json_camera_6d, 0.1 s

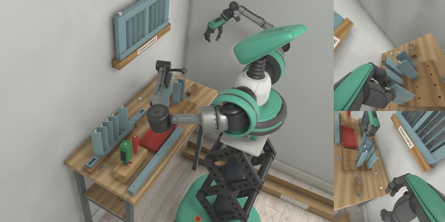R 278 -433 1935, -6 73 68, -96 14 -24, 37, tips 14 21 124, 24 73 125, 6 74 126, -10 40 66, -22 39 60. L 1 -140 1746, -6 74 67, -13 66 -74, 5, tips 16 -38 124, 21 -58 124, 4 -57 123, -10 -40 67, -22 -39 60. Base. Camera 1291, 6 -73 -68
{"right": {"position": [0.278, -0.433, 1.935], "rotation": [0.270, 0.666, -0.695, -0.961, 0.142, -0.237], "gripper": 0.037, "thumb": [0.014, 0.021, 0.124], "index": [0.024, 0.073, 0.125], "middle": [0.006, 0.074, 0.126], "ring": [-0.010, 0.040, 0.066], "little": [-0.022, 0.039, 0.060]}, "left": {"position": [0.001, -0.140, 1.746], "rotation": [0.990, 0.131, -0.058, -0.131, 0.664, -0.737], "gripper": 0.005, "thumb": [0.016, -0.038, 0.124], "index": [0.021, -0.058, 0.124], "middle": [0.004, -0.057, 0.123], "ring": [-0.010, -0.040, 0.067], "little": [-0.022, -0.039, 0.060]}, "base": [0.000, 0.000, 0.000]}

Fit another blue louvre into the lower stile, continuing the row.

{"right": {"position": [0.278, -0.433, 1.934], "rotation": [0.269, 0.667, -0.695, -0.961, 0.142, -0.236], "gripper": 0.038, "thumb": [0.014, 0.021, 0.124], "index": [0.024, 0.073, 0.125], "middle": [0.006, 0.074, 0.126], "ring": [-0.010, 0.040, 0.066], "little": [-0.021, 0.039, 0.060]}, "left": {"position": [-0.042, -0.126, 1.712], "rotation": [0.993, 0.108, -0.044, -0.104, 0.659, -0.744], "gripper": 0.000, "thumb": [0.016, -0.044, 0.122], "index": [0.021, -0.055, 0.123], "middle": [0.004, -0.054, 0.122], "ring": [-0.010, -0.040, 0.067], "little": [-0.021, -0.039, 0.060]}, "base": [0.000, 0.000, 0.000]}
